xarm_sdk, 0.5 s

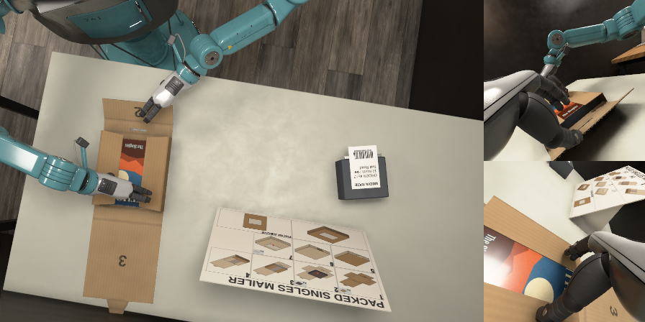R 620 -86 45, 2 2 -100, 63 78 2, 96, tips 17 -8 122, 21 106 124, 4 107 125. L 434 37 74, 11 -61 -79, -62 58 -53, 46, tips 14 -16 124, 21 -77 125, 4 -77 125. Base. Camera 723 209 1160, -7 2 -100, 29 96 0
right.set_servo_cartesian([620.4, -86.1, 45.3, 178.6, 0.4, 141.1])
right.set_gripper_position(850)
right.move_thumb(16.8, -7.7, 122.1)
right.move_index(21.3, 105.6, 124.3)
right.move_middle(4.1, 106.8, 124.9)
left.set_servo_cartesian([433.9, 37.2, 74.4, -145.9, -18.2, -145.0])
left.set_gripper_position(405)
left.move_thumb(13.8, -15.9, 124.1)
left.move_index(21.3, -76.7, 125.2)
left.move_middle(4.4, -76.5, 125.2)
base.move(0.0, 0.0, 0.0)

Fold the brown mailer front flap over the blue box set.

right.set_servo_cartesian([620.3, -87.3, 39.4, 179.2, 0.1, 140.9])
right.set_gripper_position(848)
right.move_thumb(17.3, -7.5, 122.2)
right.move_index(21.2, 105.0, 124.5)
right.move_middle(3.7, 105.8, 125.5)
left.set_servo_cartesian([480.1, 18.3, 109.3, -145.8, -18.1, -145.0])
left.set_gripper_position(370)
left.move_thumb(13.7, -19.7, 124.1)
left.move_index(21.3, -77.1, 125.1)
left.move_middle(4.4, -75.9, 125.4)
